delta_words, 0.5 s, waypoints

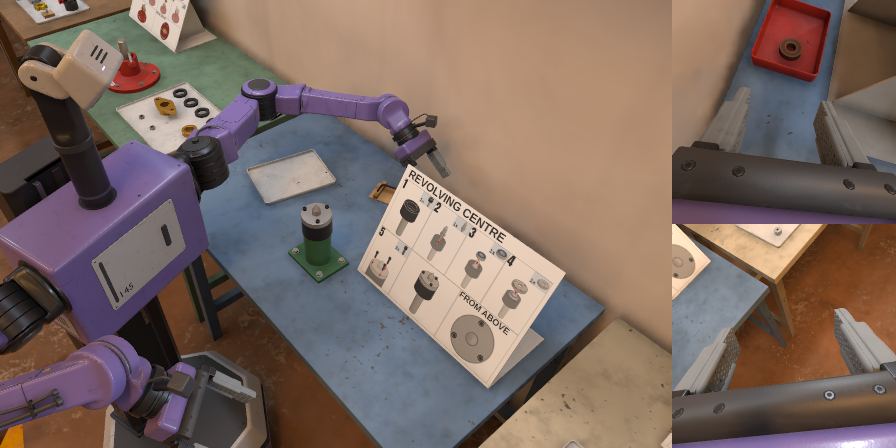R -151 781 360, 76 64 -8, -10 0 -99, 94. L 246 942 1090, 56 64 -52, -68 0 -73, 64. Base. Camera 1883, -1 71 70, 100 1 0

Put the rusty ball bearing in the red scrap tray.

R right 0 cw 1 L left 92 up 62 away 60 cw 1 B500500500
